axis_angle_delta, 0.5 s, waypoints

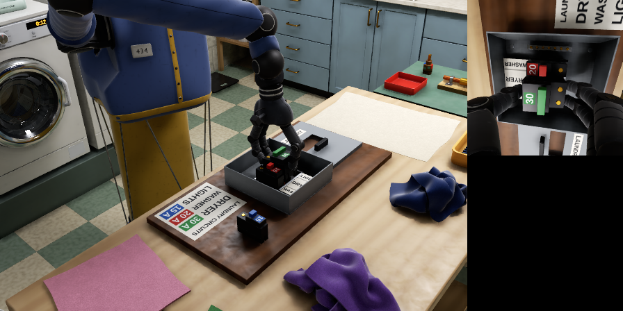R 721 147 96, 10 4 -99, -91 -40 -11, 70, tips 0 -49 176, 15 44 178, -15 43 178. Base. Camera 1712 -386 808, -79 32 -53, 41 91 -5

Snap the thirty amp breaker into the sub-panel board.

position: 0.0 -0.6 -0.8; rotation: 0.47 0.59 0.66 0.8; gripper: 5.5; thumb: 0.0 3.0 -0.7; index: 0.0 -2.5 -0.5; middle: 0.0 -2.5 -0.5
base: 0.0 0.0 0.0
